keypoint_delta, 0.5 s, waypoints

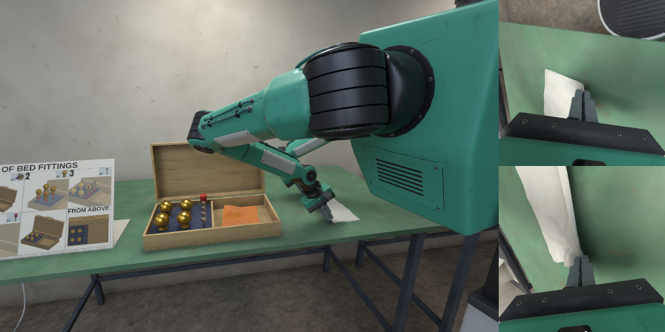R 246 467 1071, 53 84 11, -83 54 -14, 3. L 289 469 835, 52 85 11, -84 53 -15, 3. Base. Camera 494, -1 30 95, 100 2 0

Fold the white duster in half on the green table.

R492502502510492503504498501 L493503497503498500509492501 B500500500
